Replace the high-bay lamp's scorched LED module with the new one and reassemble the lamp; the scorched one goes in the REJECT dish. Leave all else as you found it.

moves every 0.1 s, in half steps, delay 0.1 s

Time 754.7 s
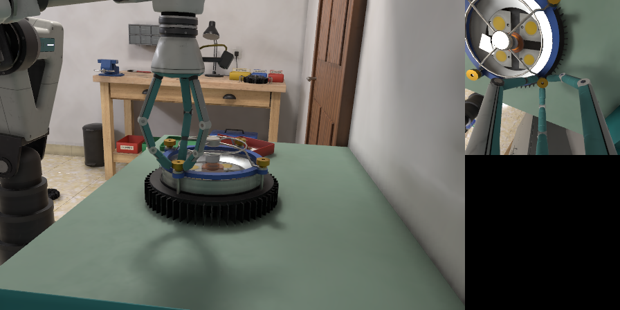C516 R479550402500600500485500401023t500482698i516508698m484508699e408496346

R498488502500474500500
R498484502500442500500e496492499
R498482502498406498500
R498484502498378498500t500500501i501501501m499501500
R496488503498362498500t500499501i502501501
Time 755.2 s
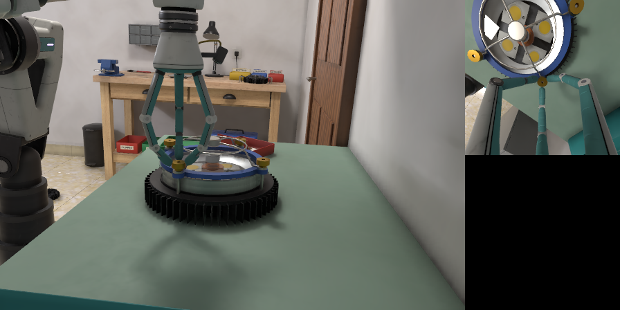C516 R479548402501600500530500405024t500482698i516509698m483509699e408494347

R498492502500358500500t500498501i502502501m499502500
R498494502500356500500t500498501m499501500
R498496502498356500500e498502498
R498498502498354500500
R498498502498354500500
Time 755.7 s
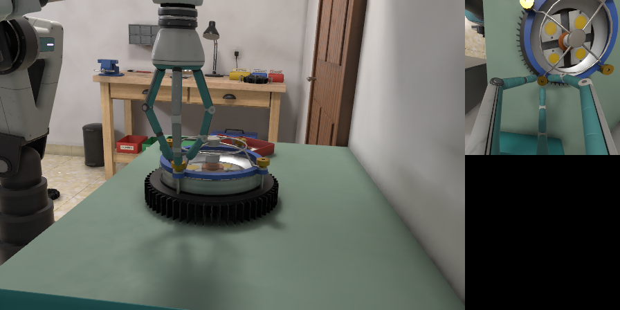C516 R479547402501600500597499477028t500480699i518510699m482510700e409495347

R496498503498354500500
R496498503500356500500
R498496502500356500500e498506498
R498496502498356500500
R498496502498354498500
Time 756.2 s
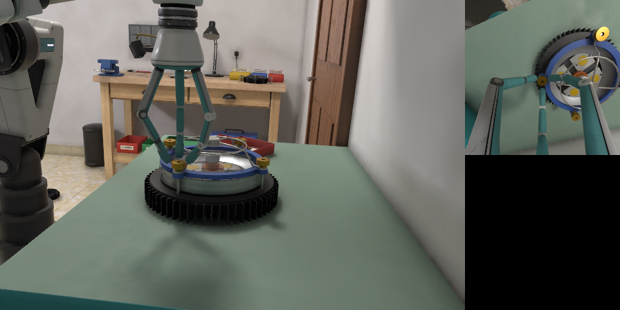C516 R479547402500600500561500579028t500480699i518510699m482510700e409497347

R498498502498354498500
R498498502498354500500e498504498
R498498502498356500500
R498496502498356500500
R498496502500356500500
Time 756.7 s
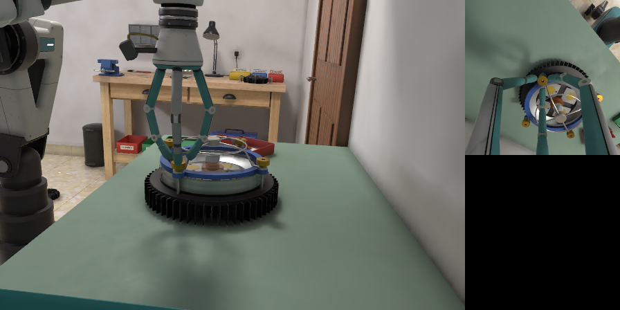C516 R479547402500600500473500596028t500480699i518510699m482510700e410498347

R498498502500354500500t500499500
R498498502500354500500e498506498
R496498503498354498500
R498498502498356498500
R496504503498356498500
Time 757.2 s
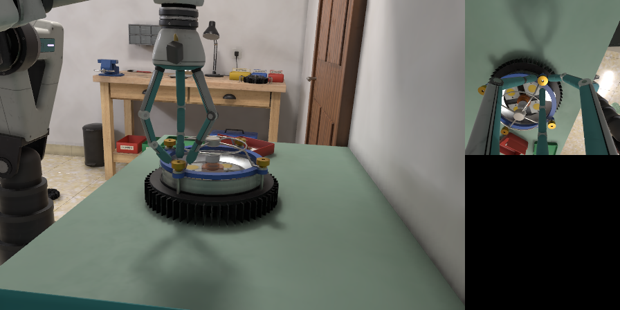C516 R479547402500600500401500515029t500479699i518510699m482510700e410499347

R498510502500356500500e496508499
R498514502500354500500
R498514502500376500500t500505500i496498500m505498500
R496508503500420500500
R498504502500462500500t500505500i496497500m504498500
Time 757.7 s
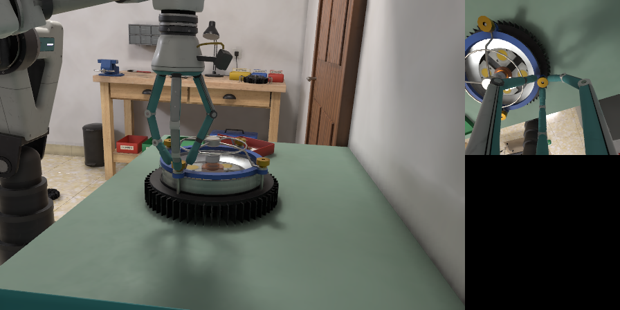C516 R479550402500600500422500437022t500482699i515509700m485509700e410501347

R498498502t500501499i498498499m502498499
Rt500508497i490494496m510494496
Rt500514495i483490493m518490493
Rt500516494i480488491m521489491
Rt500515495i481488492
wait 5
R496494503
hold
hold
R496496503500542498500
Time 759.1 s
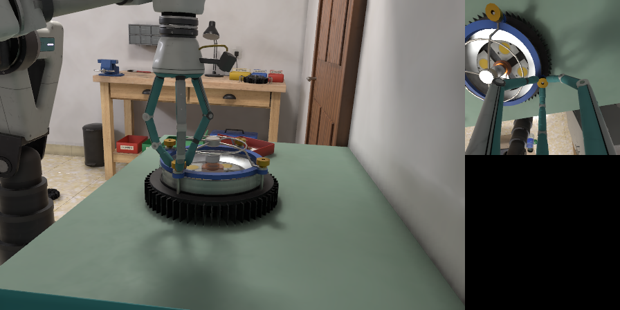C516 R479550402500600500425500433018t500484698i514508699m487507699e410501347

R496496503500586500500
R498496502500622500500i480490492m521490492e496492499
R498496502500632500500t500512497i481494494m516490494
R498496502500634500500t500509497i484497495m512491495
R496496503500634500500m512489495
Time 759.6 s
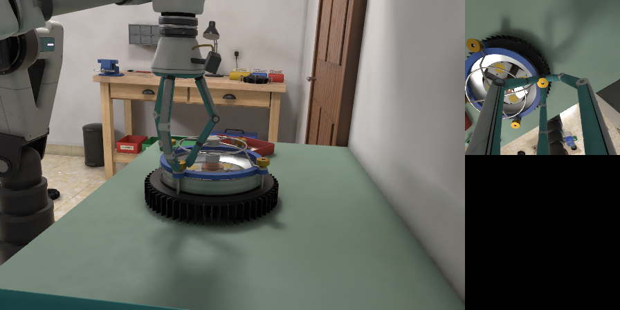C516 R479550402500600500400500503019t500485698i515507699m488509699e409500347

R496496503500636500500i483496495
R498496502500636500500i484496495
R498496502500636500500e496492499
R498496502502636500500
R498496502502636500500
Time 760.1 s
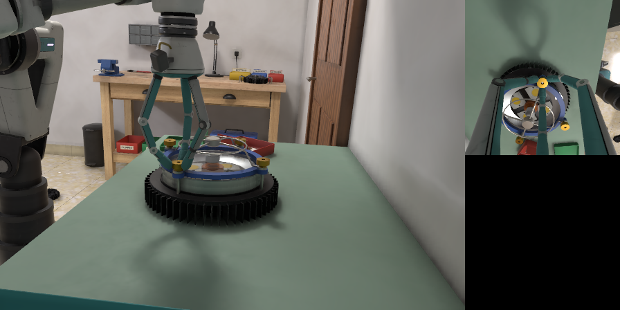C516 R479550402500600500446500584019t500484698i514507699m487509699e409499347

R498496502502636500500t500510497i483495494m514489494
R499496504500636500500t500511497i482495494m516489493
R499496504500636500500
R499496504500634500500e495496497
R498496502502634500500
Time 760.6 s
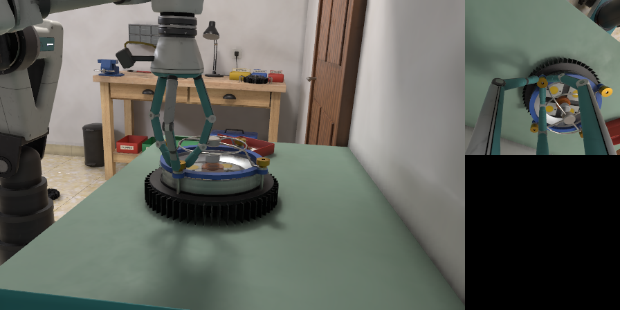C516 R479550402501600500530500595019t500484698i514507699m487508699e409499346

R498496502502636500500t500512496i481495493m517489493
R498496502502636500500e494492499
R498496502500636500500t500514496i479494492m519488492
R498496502500636500500t500511497i482495494m516489493
R498496502502636500500i482496494
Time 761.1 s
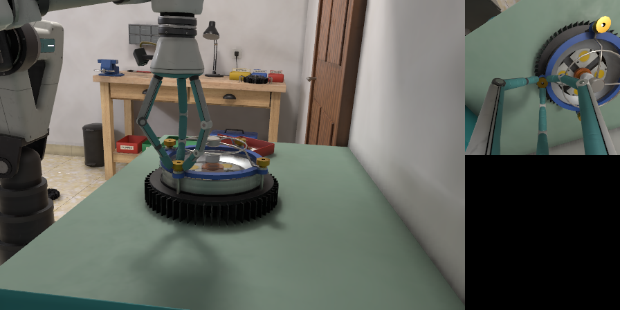C516 R478550402501600500596500529018t500485698i514507699m487508699e409497346

R498496502502636500500
R498496502502636500500i480498493m516487492e493498497
R498498502498460500500i479499493m515485493
hold
Ri479500493m515484492
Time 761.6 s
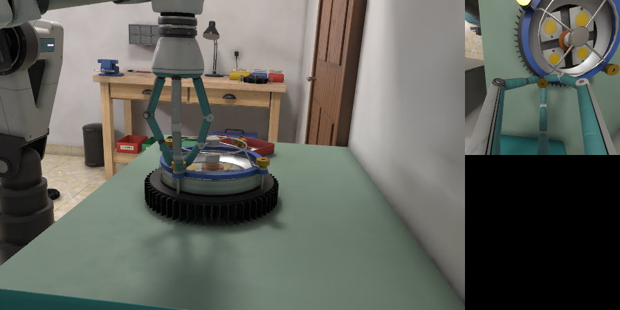C516 R479550402501600500593499463018t500485698i514507699m487509699e409497346

Ri481497493m518487492
Ri485493494m521490491
R500496498500520500500t500514495i484490493m525490490
R499498496500562500500i484489493m525491490
R499498496500600500500i483489493
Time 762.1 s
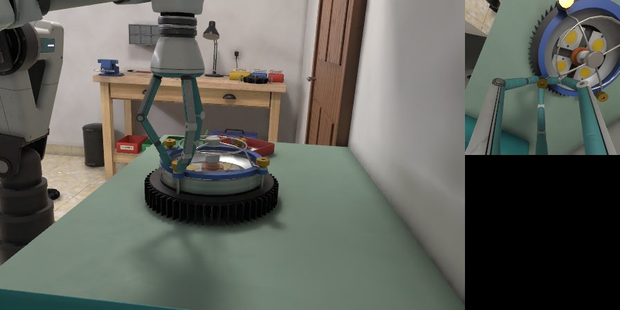C516 R478550403500600500600500493018t500485698i511510699m484506699e409498346

R499496496500624500500m523490491e493496497
R500496498500632500500t500513496i479493492m522487491
R498496500500634500500i476497491m518484491
R498498500500634500500i474500491m516482491
R498498500500634500500e493496497
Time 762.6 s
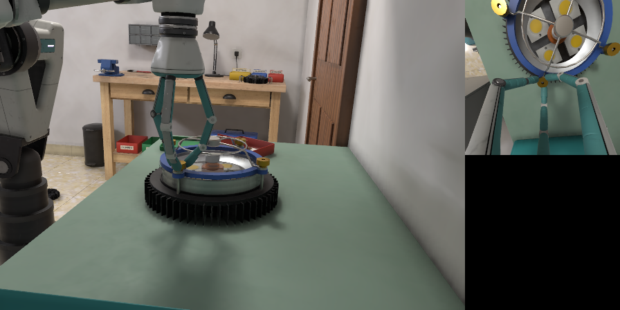C516 R478550402500600500559500420018t500485698i516504699m490510699e408497346

R498498502500492500500i474501492m516481491
Ri473502492m515481492
Rm515480492
hold
Rm519484491
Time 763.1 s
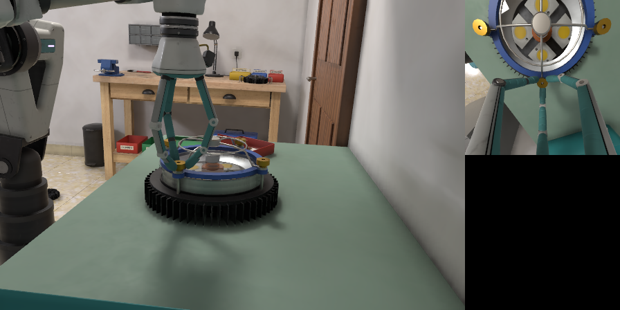C516 R479550402500600500554500416018t500485698i513508699m486507700e409497346

Rt500511496i482495493m517487492
Rt500505499i492499498m507494498
R496496499500500500500t500499500i501500500m500500501
Rt500499500i501501500m499500500
Rt500499500i501502500m498500500
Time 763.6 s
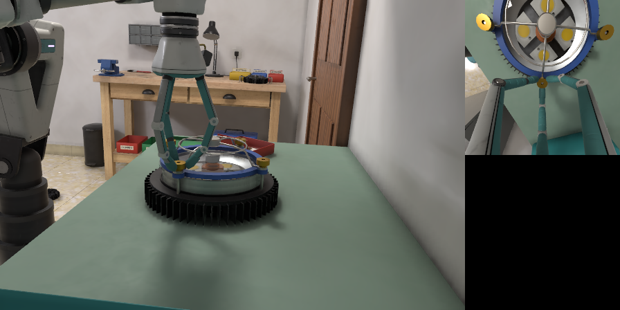C516 R479550402500600500556500417021t500483699i515508699m485508700e408497346

R496498501t500498500i501502500m498501500
Rm498501500
hold
hold
R499480504498488500500t500501500
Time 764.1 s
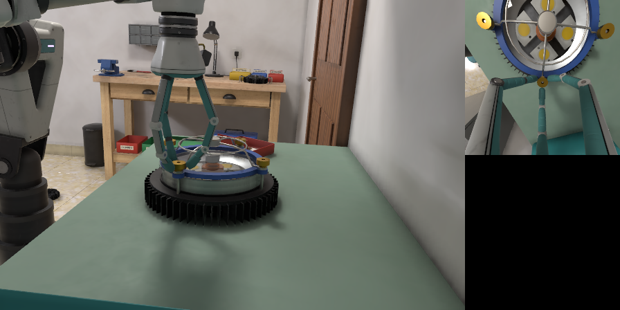C516 R478550402500600500555500417026t500481699i516510699m482509700e408497346

R497462507498468500500t500500499i501501500m499501500
R496448511500432500500
R493448519500396500500t500498500i502501499m498502499
R491456530500372500500t500498501i502501500
R487468543500362500500t500498501m499501500e520492511
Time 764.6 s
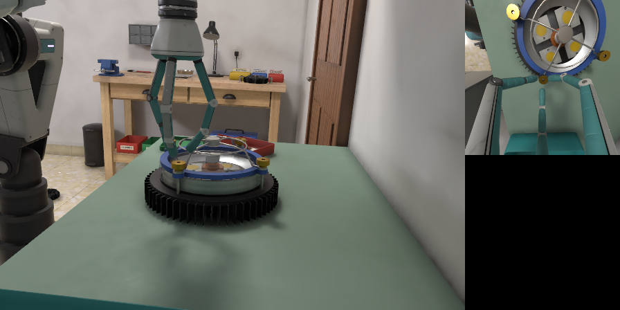C516 R478542404500600500589500454030t500480699i518511699m481511699e411495348

R484480556498360500500t500498501e525494512
R481488564500358500500e529498515
R480494571500358500500e534500518
R481496573500358502500e536504518
R479498573500358502500e536500520
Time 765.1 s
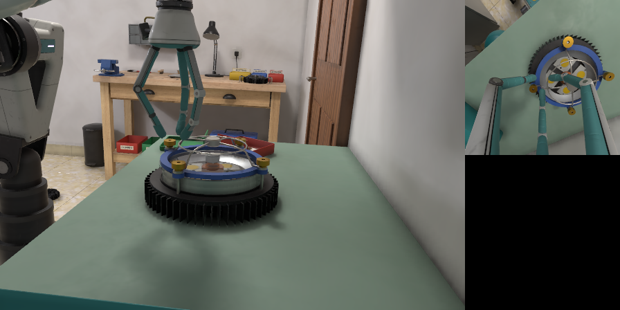C516 R475539417500600500586500552032t500478700i519512699m480511700e418494351

R479498573500358500500
R481498573500358500500e532492519
R480498571500358500500e533488523
R480498571500358500500e536486528
R480500569500360500500e533490525
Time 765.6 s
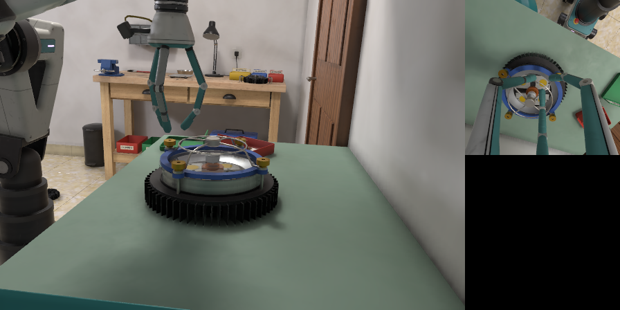C516 R471539433500600499490501600032t500478700i519512699m480511700e426492356

R484508556500370500500e524490520
R487514541500388500500e517500513
R492514524500424500500e507508503
R494508511500460500500e502508502
hold
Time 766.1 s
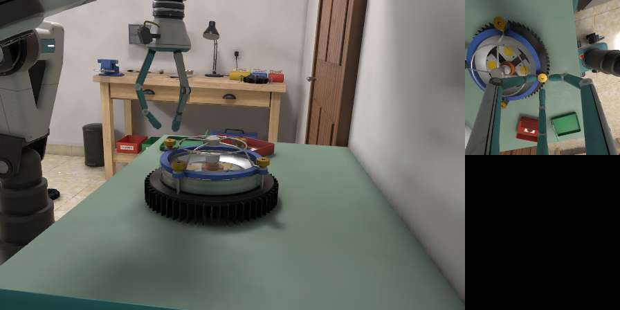C516 R469542439500600500435500576032t500478700i519512699m480511700e431491360

hold
hold
hold
R500518502
R500536502
R500546500
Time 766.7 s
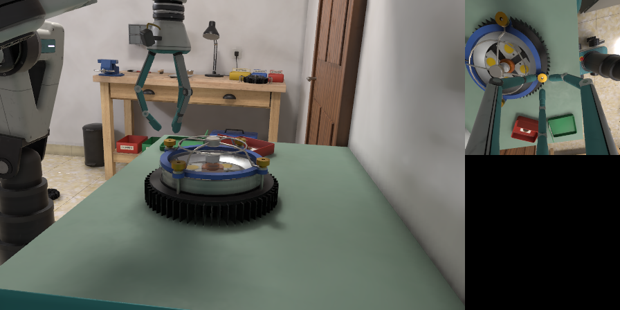C516 R469546439500600500434500575032t500478700i519512699m480511700e431492360

R498540500
R496524503
hold
R498502502
Rt500503500i498498500m503499500
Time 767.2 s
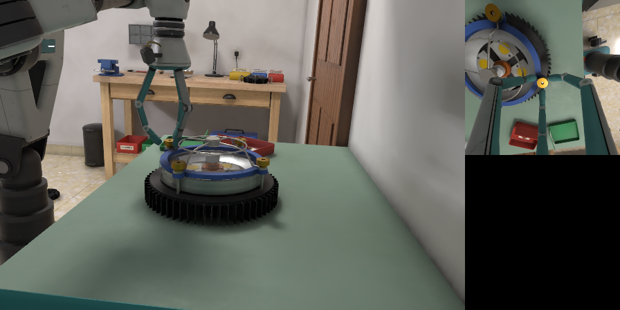C516 R469550439500600500434500575032t500478700i519512699m480511700e430495359

Rt500505500i496497500m505498500
Rt500505500m505497500
Rt500505500i496498500m505497500
Rt500501500i499500500m501499500
Rt500506498i492495497m508495497
Rt500512495i485491494m516491493
Rt500516494i479488492m522488491
Ri480488492m521488491
